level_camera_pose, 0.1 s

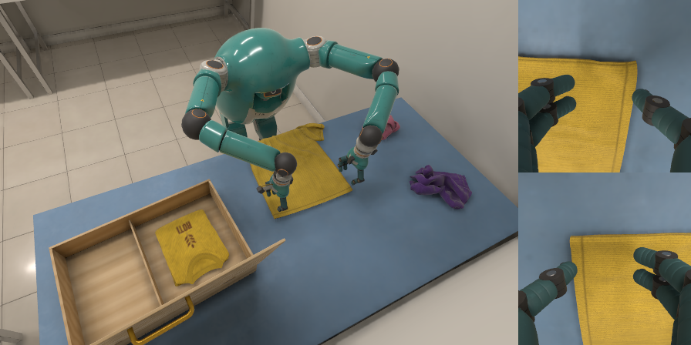R 115 960 549, -2 100 2, -40 -3 92, 53, tips 0 -35 145, 12 35 147, -12 36 147. L 410 957 673, -1 100 2, 42 2 -91, 54, tips 0 35 146, 12 -36 147, -12 -35 147. Base. Camera 1030, 4 82 57, 100 -5 0
R529740387498600502460497592053t500500500i500500500m500500500 L602739418499600502542502409054t500500500i500500500m500500500 B500500500

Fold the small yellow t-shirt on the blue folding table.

R529744386498600502460497592044t500507499i500494499m500495499 L602744417499600501542502409042t500491498i500507499m500507499
